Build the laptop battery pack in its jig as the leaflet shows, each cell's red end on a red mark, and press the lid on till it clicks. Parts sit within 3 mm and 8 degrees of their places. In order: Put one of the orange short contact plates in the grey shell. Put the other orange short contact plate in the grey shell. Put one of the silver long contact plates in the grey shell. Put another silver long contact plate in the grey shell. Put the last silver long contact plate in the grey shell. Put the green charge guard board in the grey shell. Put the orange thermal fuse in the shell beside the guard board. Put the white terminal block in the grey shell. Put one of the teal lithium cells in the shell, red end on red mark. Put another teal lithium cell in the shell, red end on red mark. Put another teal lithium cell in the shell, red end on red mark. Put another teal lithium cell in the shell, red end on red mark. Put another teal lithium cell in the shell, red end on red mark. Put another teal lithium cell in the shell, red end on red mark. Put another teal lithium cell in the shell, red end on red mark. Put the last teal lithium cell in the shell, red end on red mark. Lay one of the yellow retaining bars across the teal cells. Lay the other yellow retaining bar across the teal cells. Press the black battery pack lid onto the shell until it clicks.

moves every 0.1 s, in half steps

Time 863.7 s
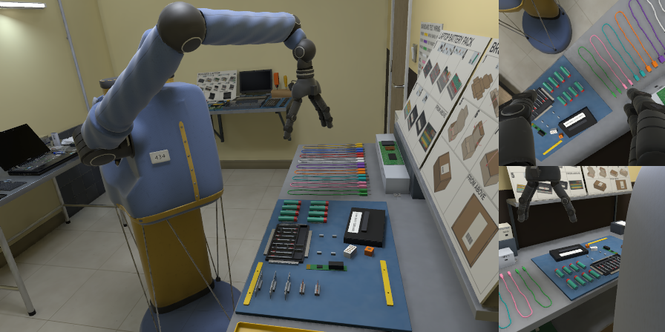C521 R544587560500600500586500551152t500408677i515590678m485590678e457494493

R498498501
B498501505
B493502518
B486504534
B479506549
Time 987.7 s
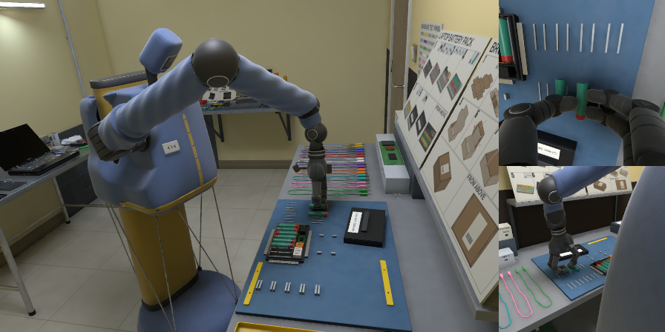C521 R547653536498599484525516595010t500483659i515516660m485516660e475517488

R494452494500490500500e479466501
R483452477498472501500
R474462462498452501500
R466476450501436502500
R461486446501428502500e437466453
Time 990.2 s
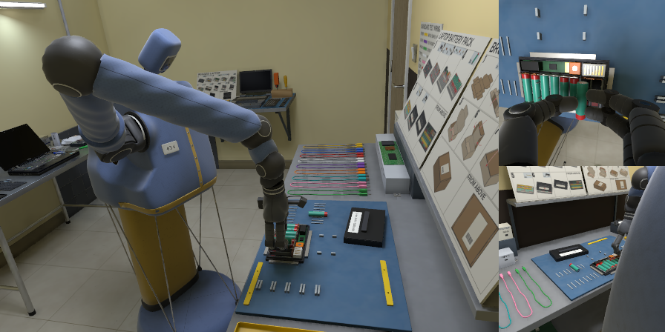C521 R509648476505598517474517405010t500483659i515516660m485516660e409507443

R497510499e500522486
hold
hold
hold
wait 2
R501500502
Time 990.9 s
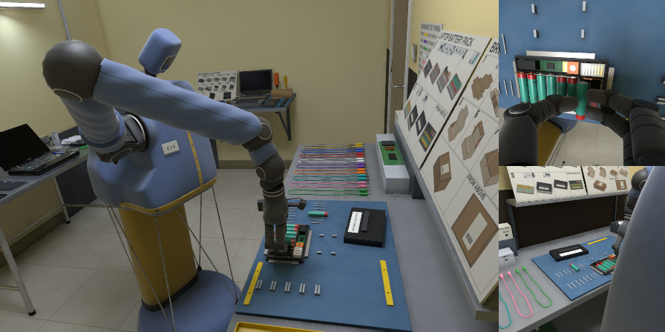C521 R508649476505599516474517405010t500483659i515516660m485516660e409509441

R502502503e504518491
R503504505500498500500e502528485
R502506503e502530485
R501508502e502530485
R499506503e502530485
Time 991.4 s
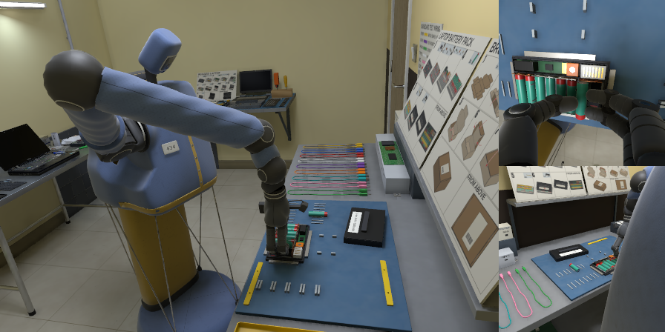C521 R509651476504599517475517405010t500483659i515516660m485516660e409514438

R499506503e500530486
R499506503e500530486
R499508503e500532486
R499506503e500530486
R499504503e500526488
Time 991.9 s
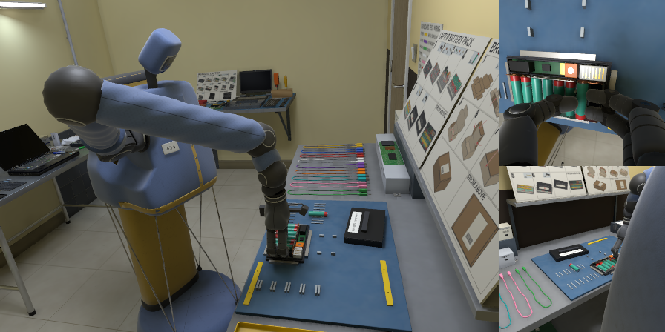C521 R509653476504599517475517405010t500483659i515516660m485516660e409521435

Re500516493
hold
hold
hold
Rt500504498i500497498m500497499
Rt500501500i500499500m500499500
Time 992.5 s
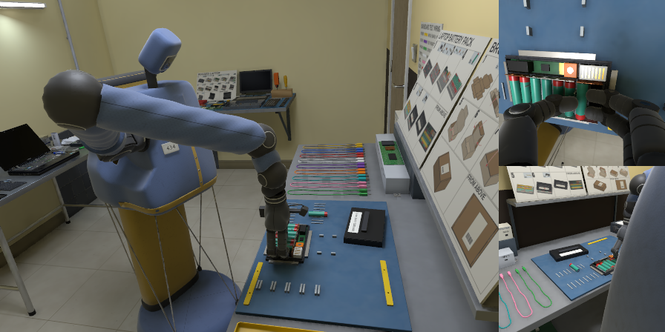C521 R509654476504599517475517405010t500483659i515516660m485516660e408523434

R499494503t500499500i500501500m500501500
R499492503t500497500i500503500m500503500
R499488503t500496500i500504500m500504500
R499484503
R502474503
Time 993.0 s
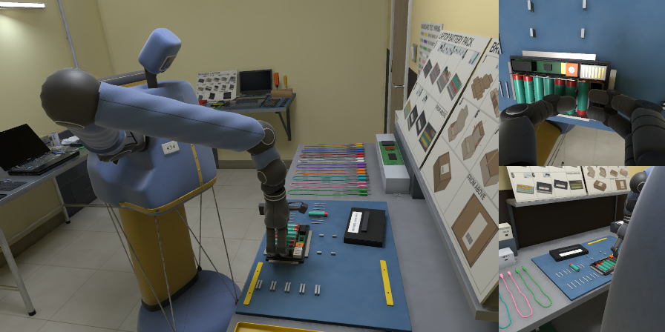C521 R509651476504599517475517405018t500479659i515519660m485519661e408522434

R506466510498500501500
R519466530
R535472551497500502500
R548484569492500503500
R558494584491500501500e591486546
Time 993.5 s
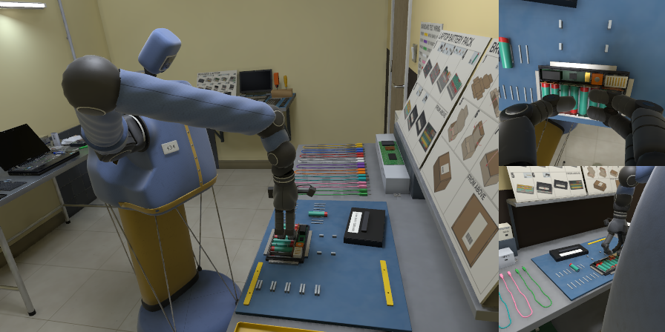C521 R518645488503599513475513404018t500479659i515520660m485520661e417517440

R563498592489500502500
R563498592489500502500
R565498594489500502500
R563498592489500502500e598494573
R562498586491500501500e589494574
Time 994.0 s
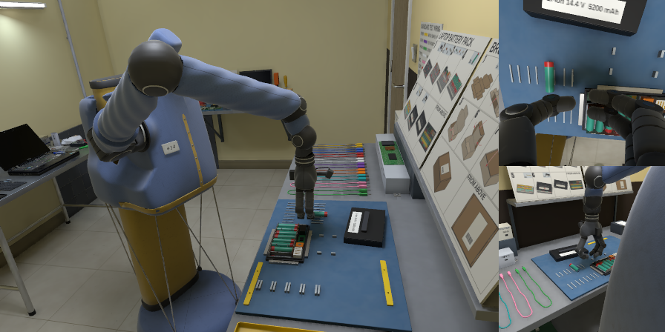C521 R535645513500600503474503403018t500479659i515520660m485520661e445513458

R554500577493500500500e577500565
R542504563496502500500
R533510548497502499500
R520516532
R511516517
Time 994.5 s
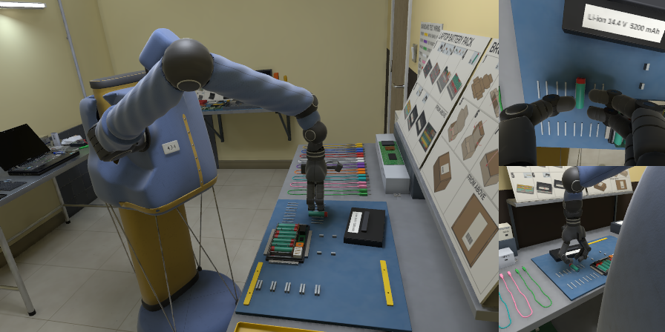C521 R545648526500600500473500404018t500479659i515520660m485520661e461515471

R504508507
R500502504
hold
hold
R498506501498498501500
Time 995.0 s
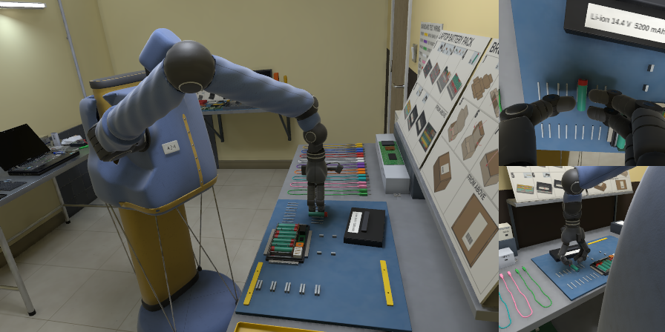C521 R545649526500600500474500404018t500479659i515520660m485520661e462516471

R497514499
R498522501
R498526501499500498500
R498522504
R499514503t500506500i500495500m500495500
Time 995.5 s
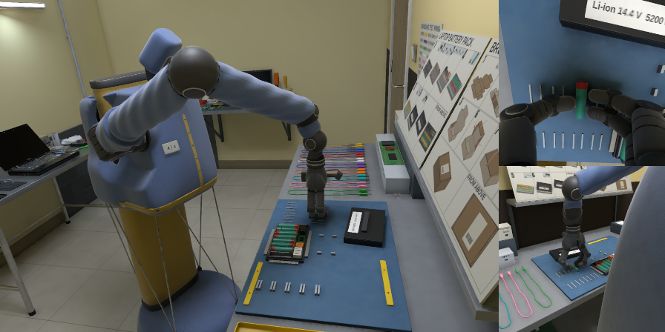C521 R545655526500600499474499403018t500479659i515520660m485520661e463519471

R499506503t500507500m500494500
Ri500495500
Rt500500499i500495500m500494499
Rt500501498i500499499m500498499
Rt500504497i500497498m500497498
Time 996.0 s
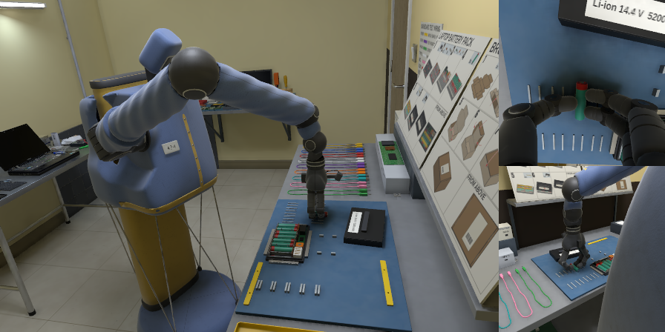C521 R545656526500600499474499403011t500481659i515515661m485515661e464520471

Rt500506497
Rt500505497
R498496501m500497498
R498486501t500505497i500497498m500496498
R500474500t500506497m500496497
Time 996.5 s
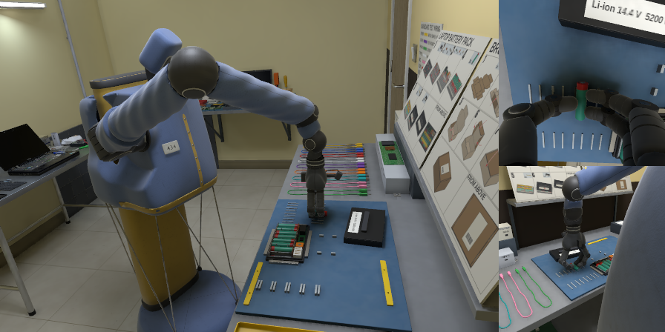C521 R545655526500600499474499403010t500482659i515515660m485515661e463519471

R497458499500504500500t500507497i500495498m500495497
R494450494500514500500
R483454477498536501500e474482486
R473466461497556502500e471492476
R464478452497572502500e468506464
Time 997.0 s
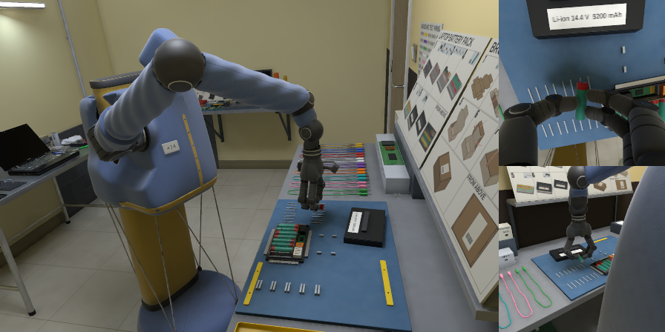C521 R540644519500600498444498417010t500482659i515515660m485515661e456514467

R463490450498582504500e470518460
R466496450496586505500
R467498452496590505500
R468496454496590505500
R467496455499590506500e471508473
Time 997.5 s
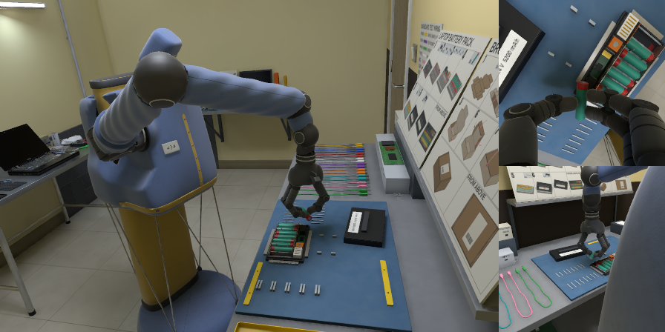C521 R531643506495600498403494478010t500483659i515515660m485515661e447520456

R469498455500592507500e466494479
R470496457499592506500e461510468
R469498455500592504500e457532454
R468498454503590505500e447530451
R466498453503590505500e442508461
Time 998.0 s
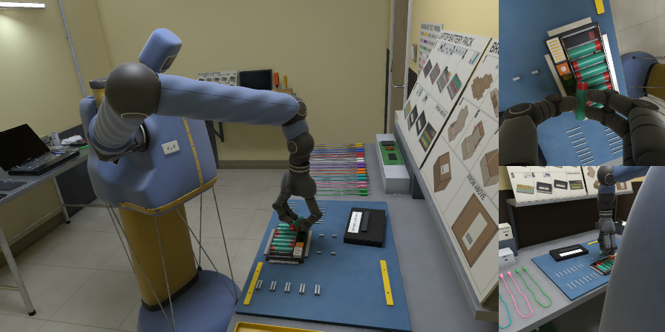C521 R522644492492599508426489567010t500483659i515515660m485515661e434523446

R467496455502590503500e435510461
R466494453504588502500e426528450
R462500451504584502500e421542446
R462502448504580502500e418540450
R466504453504572500500e423540457
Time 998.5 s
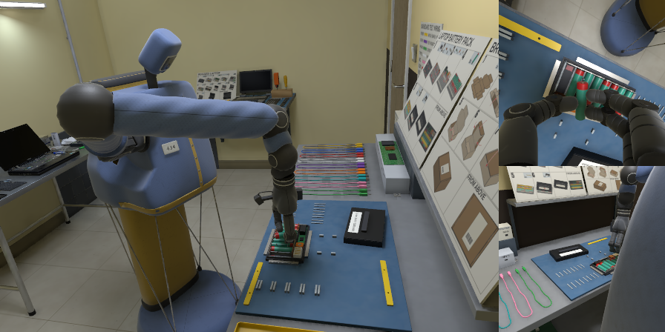C521 R513644479498599515490485598010t500483659i515515660m485515661e414529433

R470508460503558501500e433536465
R475514468503542501500e451532475
R485516481500524500500
R492516491499510498500
R497510499
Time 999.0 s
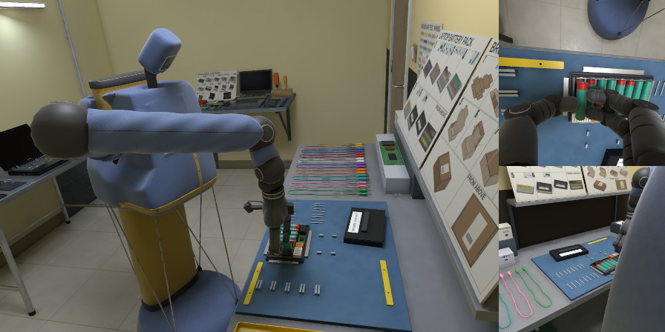C521 R507649471504599516525483595010t500483659i515515660m485515661e402536427

R498502501500500500500
hold
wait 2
R499500503
R500504504500502500500
R499508503
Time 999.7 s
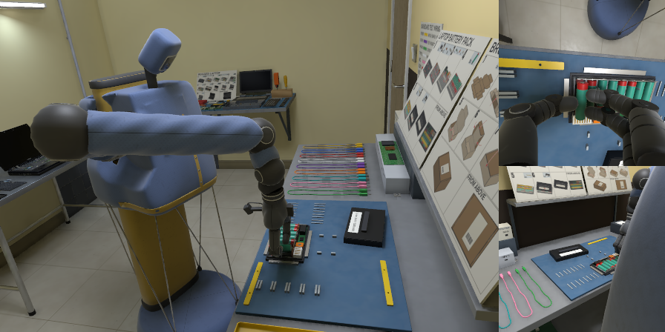C521 R507649471504599517525483595010t500483659i515515660m485515661e402537427

R499508503500502500500
R499508503
R499508503
R499508503i500494497m500494497
R499506503
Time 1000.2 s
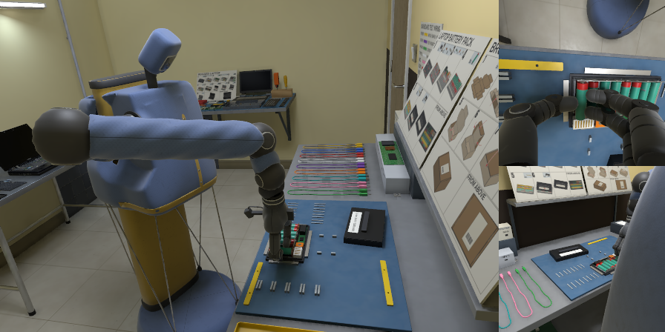C521 R507653471504598517526483595010t500483659i515515660m485515661e402539426

hold
hold
R499498503
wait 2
R499498503
R499500503t500505497i500496497m500496498
Rt500502499i500498499m500498499
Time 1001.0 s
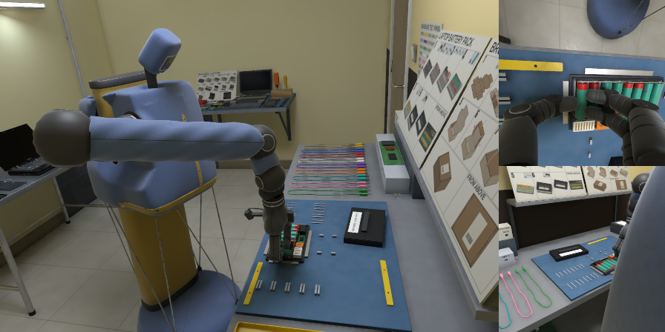C521 R507654471504598517526483595010t500482659i515515660m485515661e403540426

R499496503t500499500i500501500m500501500
R499494503t500498500i500502500m500502500
R499492503t500496500i500504500m500504500
R499488503m500504500
R499484503t500499500i500502500m500502500
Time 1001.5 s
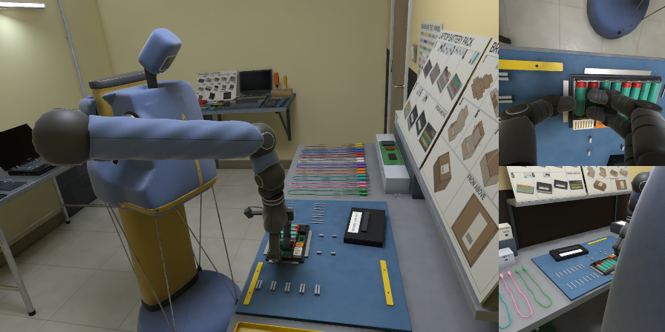C521 R507652471505599517526483595017t500479659i515519660m485519661e402539426

R503474501498502501500t500501499
R508464497498506501500
R529464489497514499500e513482509
R549472476497524499500e529488512
R566482465497538502500e544500513
